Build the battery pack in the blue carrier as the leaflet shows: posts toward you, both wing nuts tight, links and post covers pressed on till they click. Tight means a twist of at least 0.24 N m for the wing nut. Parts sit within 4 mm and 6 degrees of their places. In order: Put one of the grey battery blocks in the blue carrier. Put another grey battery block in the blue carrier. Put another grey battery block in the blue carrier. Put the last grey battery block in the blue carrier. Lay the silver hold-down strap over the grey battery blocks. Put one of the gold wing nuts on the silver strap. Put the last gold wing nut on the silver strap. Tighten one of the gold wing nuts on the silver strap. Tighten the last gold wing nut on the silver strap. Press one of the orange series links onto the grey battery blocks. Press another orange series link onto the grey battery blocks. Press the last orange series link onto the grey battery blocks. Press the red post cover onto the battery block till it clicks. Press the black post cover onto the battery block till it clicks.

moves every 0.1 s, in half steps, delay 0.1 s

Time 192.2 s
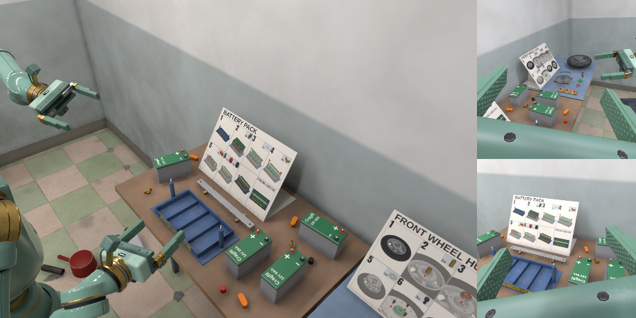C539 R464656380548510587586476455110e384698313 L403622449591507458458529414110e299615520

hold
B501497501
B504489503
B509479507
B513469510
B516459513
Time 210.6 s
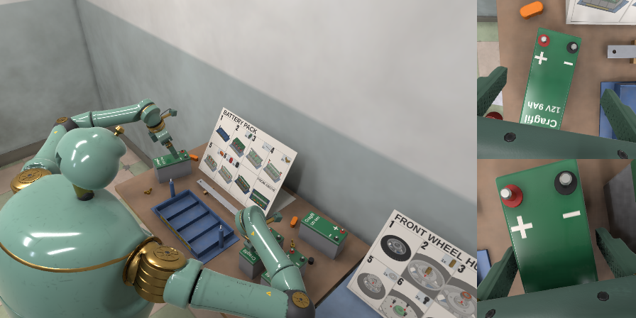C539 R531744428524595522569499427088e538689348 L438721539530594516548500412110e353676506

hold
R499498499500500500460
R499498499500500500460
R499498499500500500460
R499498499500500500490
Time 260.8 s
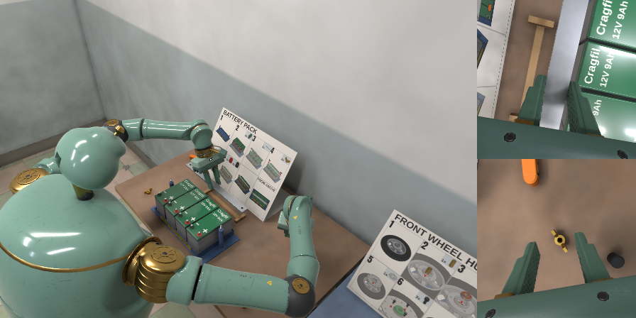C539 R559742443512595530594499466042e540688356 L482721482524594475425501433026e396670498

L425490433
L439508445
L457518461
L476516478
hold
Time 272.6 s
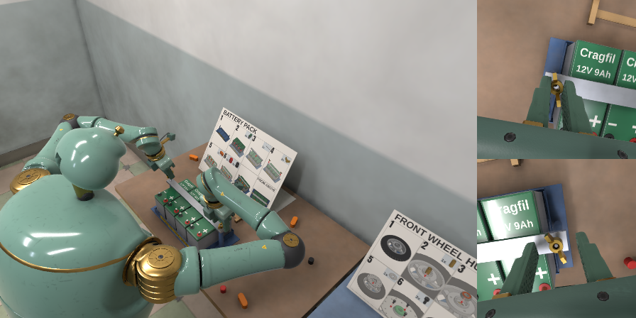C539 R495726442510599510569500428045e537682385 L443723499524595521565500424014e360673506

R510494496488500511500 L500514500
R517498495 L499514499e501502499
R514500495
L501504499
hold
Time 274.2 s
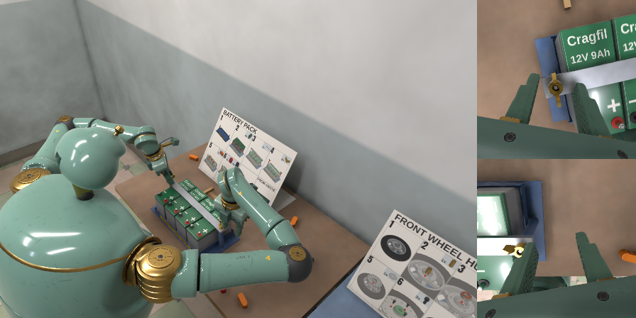C539 R503725434501600502580500440045e540680373 L443727499530595509528500404045e354675506

R465500506499486501500 L500498500500500500500
R474500525500486500500
R485498536500486500500
R501498544500486500500
R517498547501486501500
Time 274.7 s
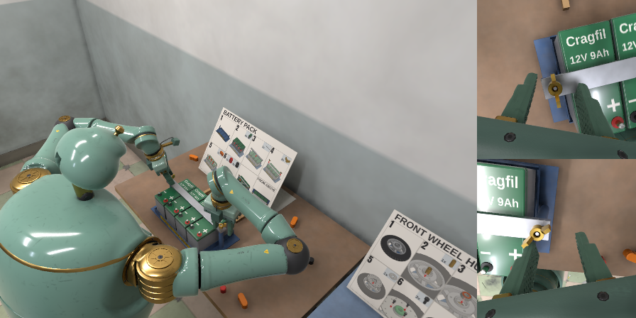C539 R497725437501600501587499451045e539680380 L443727499530595509528500404045e355675506

R532498536501486501500
R538500519500486500500 L500500500500500503500
R537500498501488499500 L499496499497500511500
R530498482501488499500 L499494499493500521500
R518500466500486500500 L499492499492500527500
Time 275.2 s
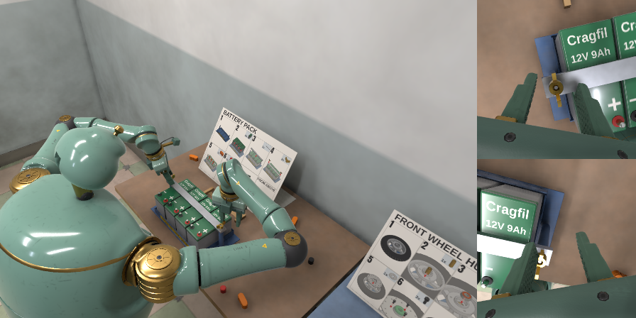C539 R504725444501600501593499463046e538678381 L443727499527596508528500404045e356674506

R502500456500486500500 L499492499492500527500
R485500459500486500500 L497492497492500527500
R472500468500486500500 L496492499494500525500
R465500487500486500500 L490494507497500517500
R465500504500486500500 L481496512
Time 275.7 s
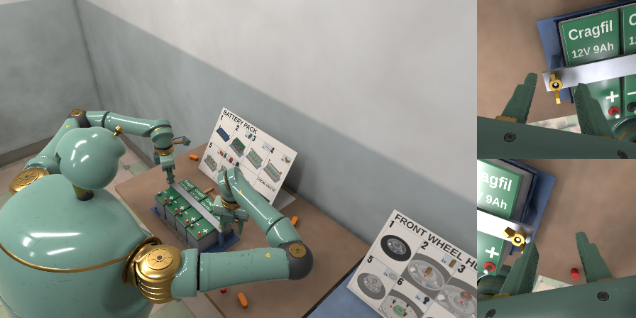C539 R503725435501600502597499476045e540678374 L442725499503600501528500404045e368667506

R470498523499486499500 L469498514500494500500
R479498539500486500500 L460498513501488499500
R496498548499486501500 L468500522500486500500
R510498548501486501500 L484500529500486500500
R523498539501488501500 L504500535500486500500
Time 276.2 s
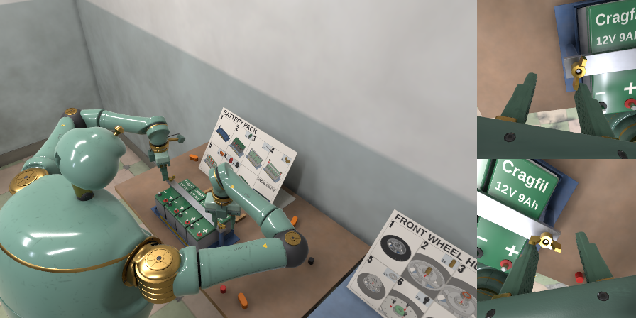C539 R498725443501600500599499490045e538677384 L435724504501600500535500406046e362667506

R532500522501488499500 L519500534500486500500
R535500499501486499500 L533500523501488501500
R532500481500486500500 L541500511503486500500
R522500465500488500500 L540500492501486499500
R508500456501486499500 L529498475501486499500
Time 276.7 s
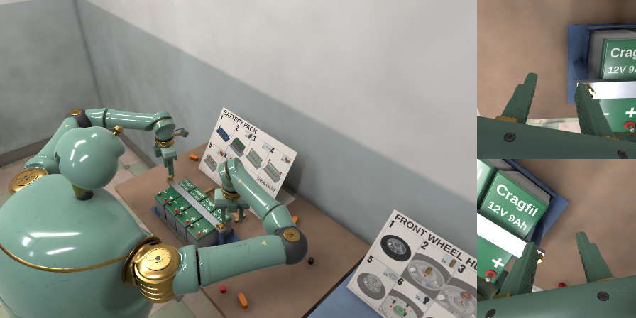C539 R505725445501600501600499501046e538676382 L440725510500600500546500411045e368667506

R491498456500486500500 L509498463501486499500
R478498466500486500500 L492498457500486500500
R468500487499486499500 L474500461500486500500
R463500505499486499500 L460500469500486500500
R464500523499486501500 L454500484499486499500
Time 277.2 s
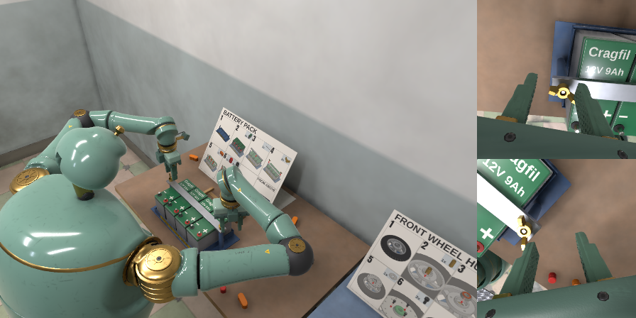C539 R502725437501600502599498515045e539675378 L441725501500600501558501419045e367668506

R472500538499486501500 L458498499499488499500
R488500548500486500500 L469500516499488501500
R502498548501486499500 L482500531499486501500
R518498536500488500500 L501500538500486500500
R529498519501488501500 L516500537500486500500
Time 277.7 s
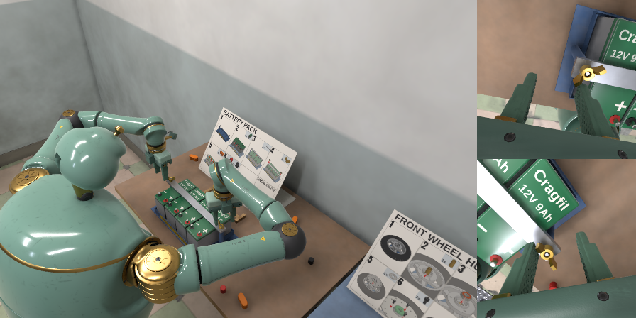C539 R498725447501600501596499527045e537674387 L433725503501600500567500426046e360669506

R535500499503486500500 L531500526501486501500
R536500482501486499500 L539500515501486501500
R526500467501486499500 L537500495500486500500
R514500459500486500500 L527498477501486499500
R497500459500486500500 L512498461501486499500
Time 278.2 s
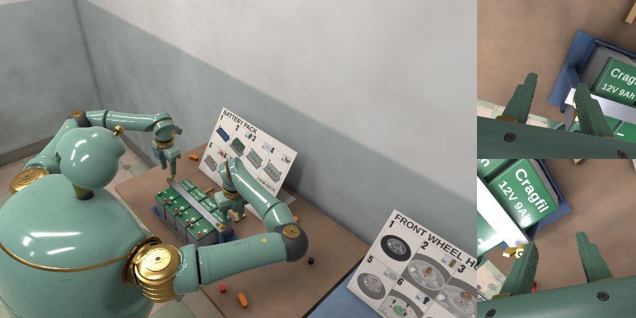C539 R505726446501600501592498539045e538673382 L440725508500600500576500435045e367669506

R481498468500486500500 L497498453501486499500
R466498485499488499500 L478498457500486500500
R459500501499486499500 L465498461500488500500
R459500520499486501500 L459500478499488499500
R465500530499488501500 L459500498497486500500
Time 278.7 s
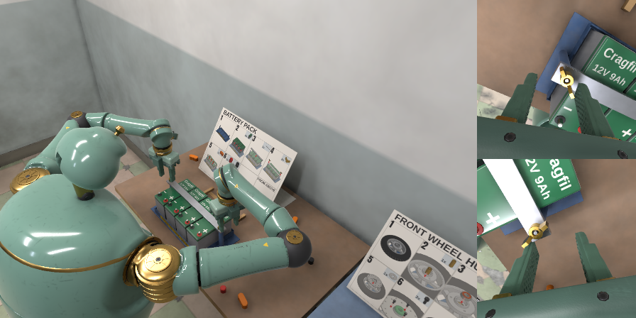C539 R500726440502600502587498550045e539673380 L438725498501600501584500445045e366670506

R476508512500492500500 L469500516499486501500
R486516486 L481500529499486501500
R496512482 L498498538500486500500
R500504492 L513500540500486500500
L526500533501486501500
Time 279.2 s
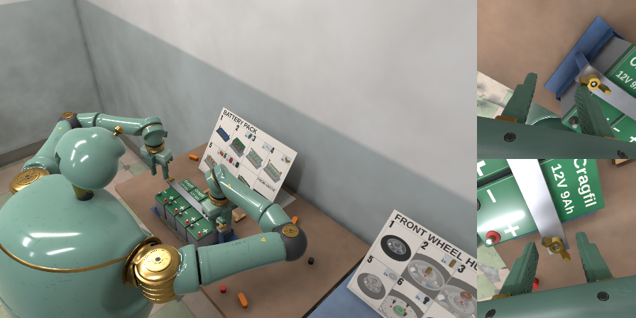C539 R495728441501600501583498555045e538674384 L432725504501600500591499458045e360671506

L534500518501486501500
L534498495501486499500
L529498475501486499500
L516498462501488499500
L502498453501488499500
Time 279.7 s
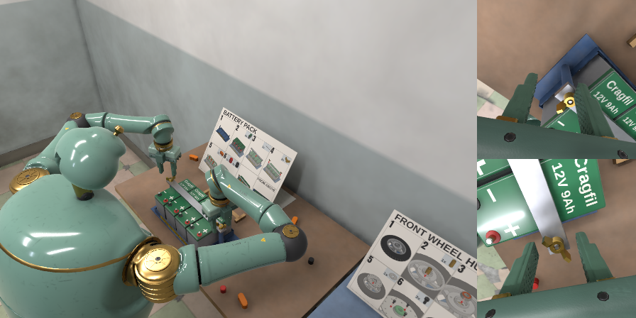C539 R495728442501600501583498555045e538675384 L439725505500600500595500469045e367672506

L487498452500486500500
R499498499 L474500458500486500500
L467500477500486500500
L463500496499486501500
L469500516499488501500
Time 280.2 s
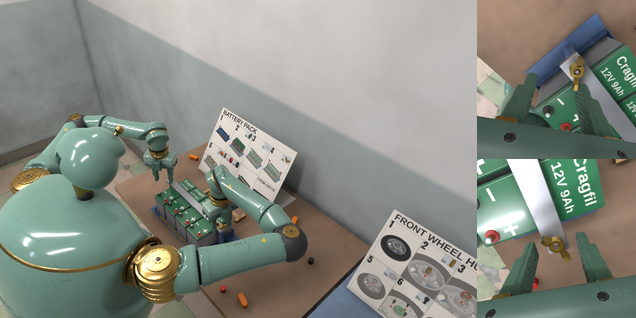C539 R495728441501600501583498555045e538675384 L436725495501600501598499481046e364673506

L477500531500488500500
L492500541500486500500
L508500543500486500500
L523498533500486500500
L532498516501486501500
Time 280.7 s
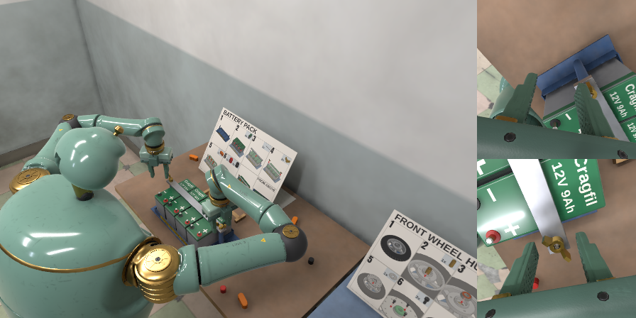C539 R495728441501600501583498555045e538674384 L432726503501600500600499494045e359673506

L534498495503486500500
L532498478501486499500
L523500461501486499500
L515502455501488499500
L515510475499492499500
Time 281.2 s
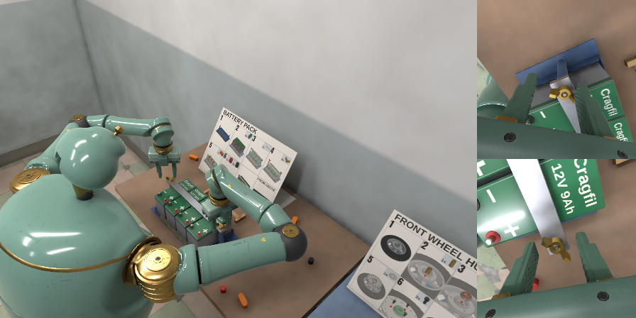C539 R495728442501600501583498555045e538674384 L439726501500600501600500507045e367674506

L515516505
L510512513500500500500
hold
hold
hold
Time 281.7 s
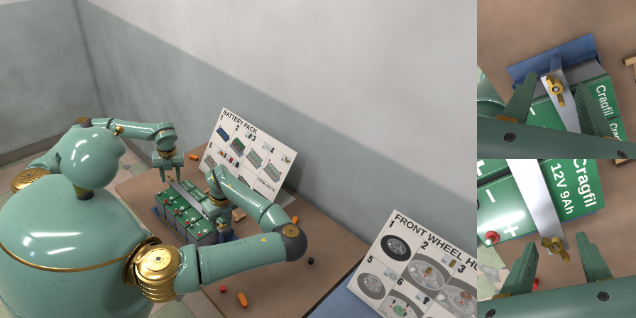C539 R495728442501600501583498555045e538675384 L442728499500600500599500510045e370676506

R500500500500500500460 L500500500500500500460
R500500500500500500460 L500500500500500500460
R499498499500500500460 L499500499500500500466
R499498499500500500484 L501498499
R499498499500508500500 L501498499500508500500
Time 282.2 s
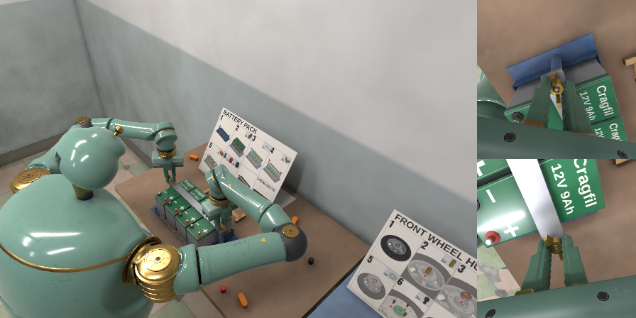C539 R495728442501600501583498555015e538675384 L442728499500600500599500510014e370676506

R499498499500546500500 L501498499500546500500
R499498499501586501500 L500498497500586500500
R499498499501606501500 L500498497500606500500
R500498500500610500500 L500498497500610500500
R500498500500608500500 L500498497500610500500
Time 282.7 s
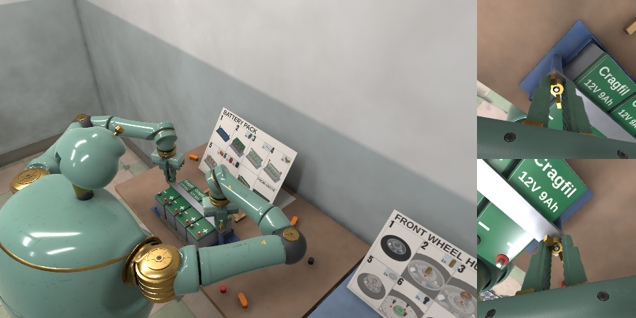C539 R495728442501600501600499495014e538679384 L442728499500600500586500449014e370671506

R500498500500608500500 L500498497500608500500
R500498500503610500500 L500498497500610500500
R500498500503602500500 L500498497500602500500
R500498500500564500500 L500498497500564500500
R500498500500526500500 L500498497500526500500
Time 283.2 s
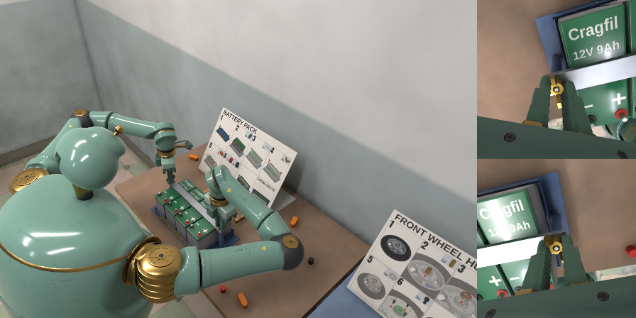C539 R495729442501600502559501419015e537685384 L442728499500600501514500401014e370667505

hold
R501498499500502500500
hold
hold
R501500499500544500500 L500498497500532500500
R501500499500578500500 L500498497500556500500
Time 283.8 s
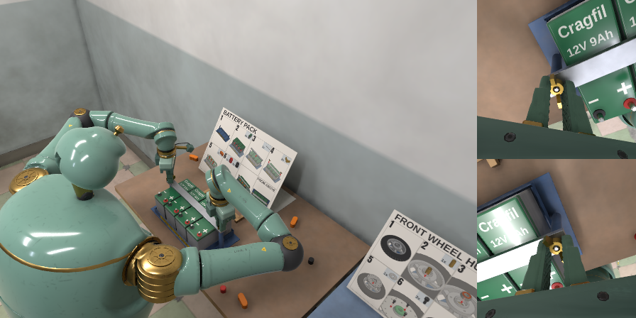C539 R495729442501600502550501413015e537685384 L442728499500600501503501400014e370667505

R501500499500560500500 L500498497500544500500
hold
R501500499500508500500
hold
R501500499500504500530 L500498497500504500530
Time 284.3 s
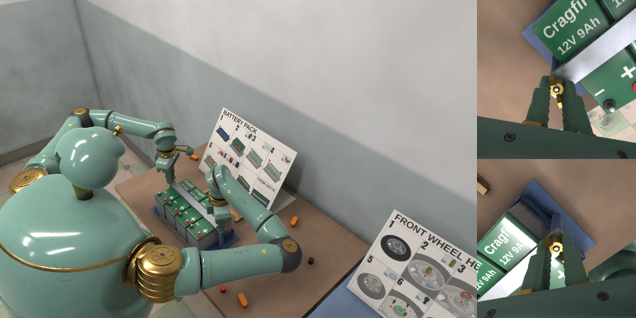C539 R495729442501600502516501401015e537688385 L442728499501600501478501403015e370665505

hold
R500500500500504500500
hold
R499494499 L499494501
R499470499 L500470500
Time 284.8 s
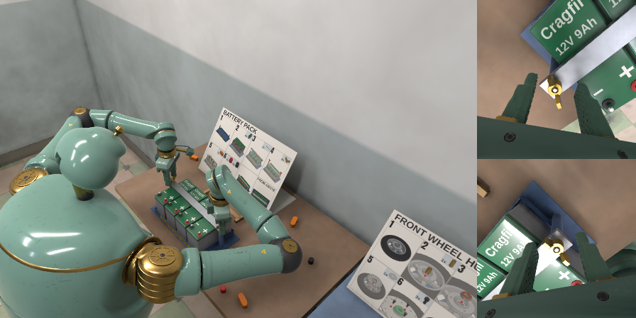C539 R495729442501600501514501401045e536688385 L442728499501600501476501403045e370665505

R500446494500498500521 L500446500500498500521
R507446479499494504500 L500446506503490497500
R519464459497490508500 L503460514506480497500
R530488438494488511500 L511478531509472495500
R537508423494488511500 L519492548510468493500
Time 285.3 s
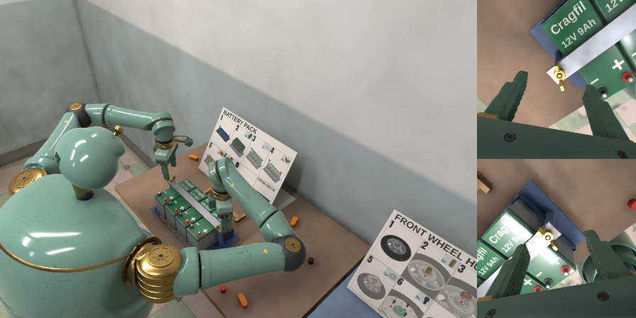C539 R497719437498600501518501402066e538682381 L443718501502600503483503401066e369660504

R540520417496488510500 L520502561510466493500
R538526416496486510500 L520506567510464490500
R537530414496486510500 L521510568510464490500
R534532414496488510500 L521514571509466489500
R530536416496488510500 L523516573510466487500
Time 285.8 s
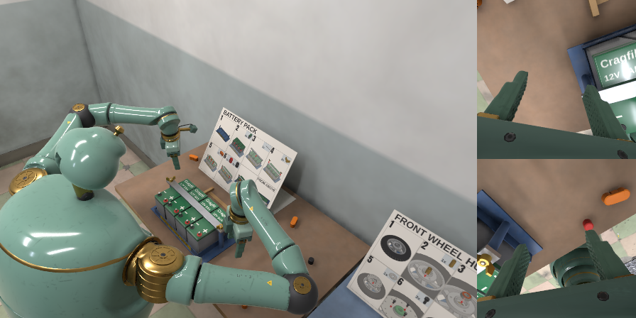C539 R507724415488599496530500405066e540682352 L448718517507599512516511402066e372662504

R524540418496488510500 L520516573510466487500
R514546422497490511500 L520516573509466486500
R507552429497490511500 L517518572509466486500
R504554446498492507500 L513518574509466486500
R502548468499496504500 L511518575507466485500
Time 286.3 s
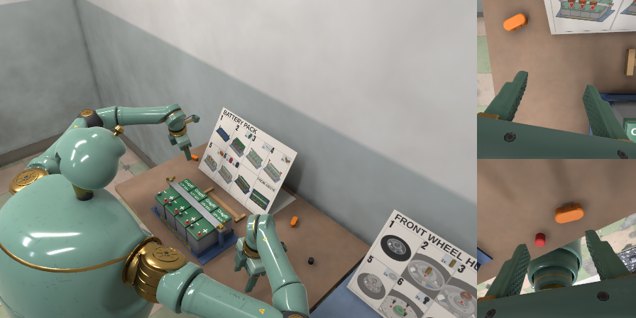C539 R513736394479597491540500408066e533677328 L454723537512597522548514413066e377667504

R502528484499498501500 L508520575506466483500
L507522574507466482500
L504524571507468482500
L503526567507468482500
L502534557507468482500
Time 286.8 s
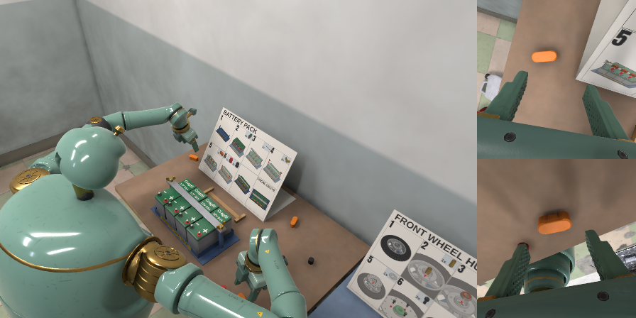C539 R513743389478597490542500409066e532676325 L456729557518593532574509433066e383675503

L503540544506470483500
R499500499 L502550526503478486500
L501552510503488492500
L500534503
hold
